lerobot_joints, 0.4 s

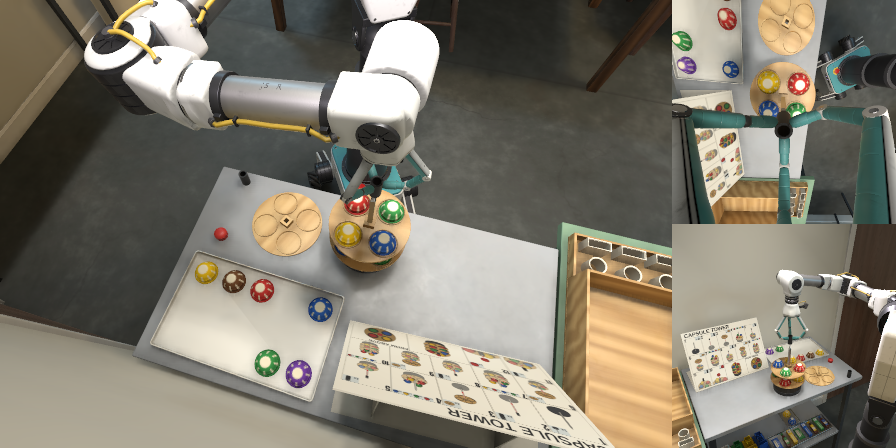R joints 84 50 -76 108 -90 101 116, 452 -173 275, -3 -1 -100, -52 85 1, 18, tips 0 -16 167, 13 7 167, -13 8 167. Torso joints 419. Base. Camera 764 -328 879, -40 10 -91, 27 96 -1
{"j1.pos": 84.2, "j2.pos": 50.1, "j3.pos": -75.9, "j4.pos": 107.5, "j5.pos": -90.4, "j6.pos": 101.2, "j7.pos": 115.5, "grip.pos": 10, "thumb_x.pos": 0.0, "thumb_y.pos": -15.6, "thumb_z.pos": 166.8, "index_x.pos": 12.9, "index_y.pos": 7.3, "index_z.pos": 167.1, "middle_x.pos": -13.4, "middle_y.pos": 8.2, "middle_z.pos": 166.8, "t1.pos": 419.3, "forward.pos": 0.0, "left.pos": 0.0, "turn_left.pos": 0.0}

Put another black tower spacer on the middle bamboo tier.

{"j1.pos": 83.2, "j2.pos": 49.9, "j3.pos": -76.8, "j4.pos": 107.8, "j5.pos": -91.9, "j6.pos": 100.7, "j7.pos": 115.4, "grip.pos": 2, "thumb_x.pos": 0.0, "thumb_y.pos": -11.7, "thumb_z.pos": 164.9, "index_x.pos": 7.3, "index_y.pos": 3.9, "index_z.pos": 164.5, "middle_x.pos": -8.1, "middle_y.pos": 5.4, "middle_z.pos": 164.1, "t1.pos": 419.3, "forward.pos": 0.0, "left.pos": 0.0, "turn_left.pos": 0.0}
